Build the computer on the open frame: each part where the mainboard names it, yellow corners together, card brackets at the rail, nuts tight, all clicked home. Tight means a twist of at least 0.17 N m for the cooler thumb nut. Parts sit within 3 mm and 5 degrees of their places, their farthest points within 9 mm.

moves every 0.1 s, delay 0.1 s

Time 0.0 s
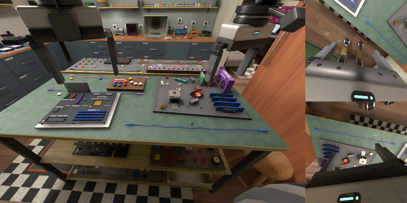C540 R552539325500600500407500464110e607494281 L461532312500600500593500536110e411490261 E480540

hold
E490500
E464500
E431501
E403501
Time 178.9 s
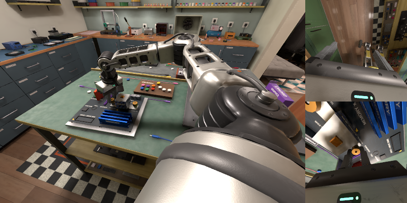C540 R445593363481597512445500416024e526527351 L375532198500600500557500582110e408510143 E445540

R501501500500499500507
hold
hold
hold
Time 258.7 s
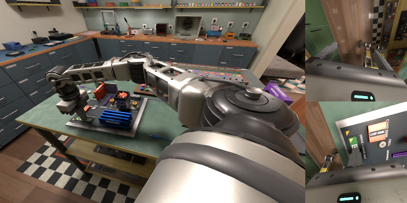C540 R418601338500600500518500598000e490539340 L375533198500600500557500582110e408510143 E445540

R500485500
R504481501500501500500
R509478502500502500500
R519476505500504501500
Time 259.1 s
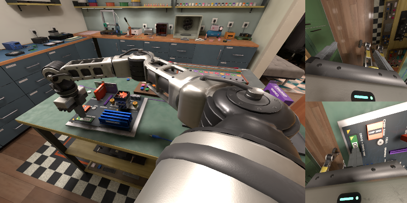C540 R419595338500600500518500598000e491536340 L375533198500600500557500582110e408510143 E445540

R529475507500506501526
R539475510500509502500
R545476511501510502500
R549478512501511501500
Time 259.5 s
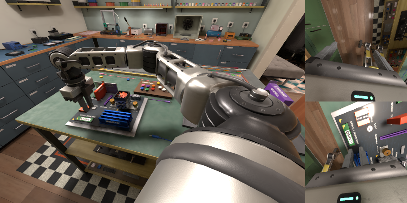C540 R430585341498600500527500596026e503532346 L375533198500600500557500582110e408510143 E445540

R549480512500511501500
R549484512500511501500
R549488512501511501500
R549492512501511501500
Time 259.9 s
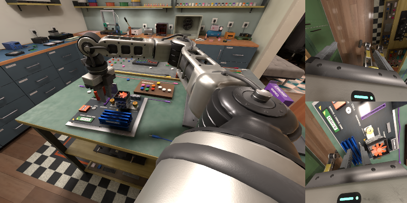C540 R451576346495600502542500591026e525529351 L375533198500600500557500582110e408510143 E445540

R548496512500511501500
R549499512500510501500
R549500512501510501500
R549501512501511501500
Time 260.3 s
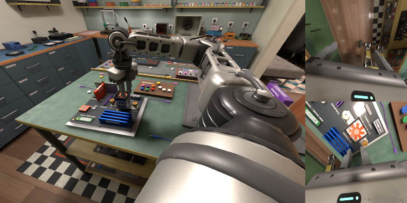C540 R472574352493600504556500583026e547530348 L375533198500600500557500582110e408510143 E445540

R548502512501511501500
R548503512501511501500
R548503512502511501500
R549503512502511501500
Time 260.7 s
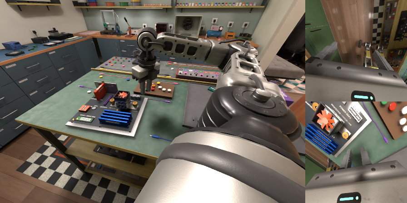C540 R493574357492599507569500572026e567531340 L375533198500600500557500582110e408510143 E445540

R549503512501510501500e536507469 Le500500500
R549503512501510501500
R548504512502511501500
R548504512502511501500
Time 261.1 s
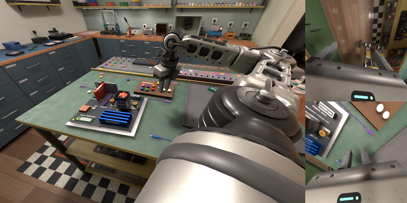C540 R514576362491599511579500561026e583534327 L375533198500600500557500582110e408510143 E445540

R548503512502511501500
R549503512502511500500e519506470
R549504512502511500500e516507471
R549504512502511501500e513506473
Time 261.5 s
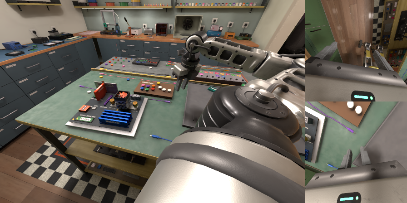C540 R535577368492599515588500547026e593535314 L375532198500600500557500582110e408510143 E445540

R548504512502511501500e510503477
R549504512502511500500e508504480
R548503512502511500500
R548503512502511500500
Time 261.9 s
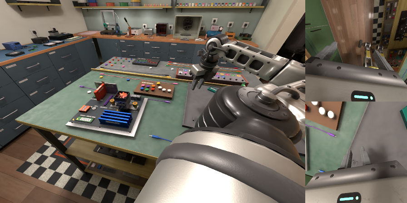C540 R556579373494598519595500532026e598538303 L375533198500600500557500582110e408510143 E445540

R549504512502510500500
R549504512502510500500e503503490
R548504512502511500500e501504496
R548503512502511500500e500503499
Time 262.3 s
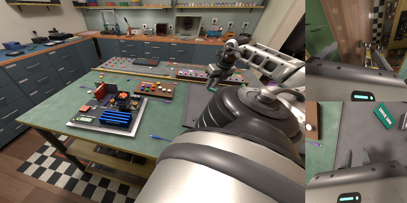C540 R577581378496597522599500517026e600538298 L375533198500600500557500582110e408510143 E445540

R549503512502511500500e500500499
R549504512503511500500e499501504
R548504512502511499500e498500505
R548504512502511499500e497498510
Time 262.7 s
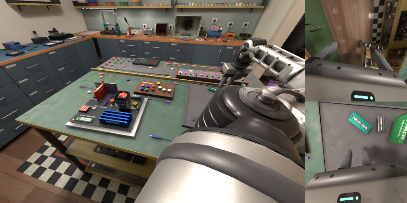C540 R598582384499597525600501500026e600539298 L375533198500600500557500582110e408510143 E445540

R548503512502511499500e495500513
R548502513503511499500
R548503513503511499500
R544503511502510499500
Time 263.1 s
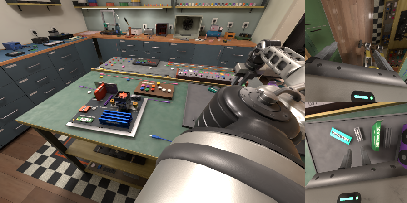C540 R618584389504596528599501484026e598539304 L375533198500600500557500582110e408510143 E445540

R537503510501508499500
R526502508501506499500
R515501505501503499500
R507500503
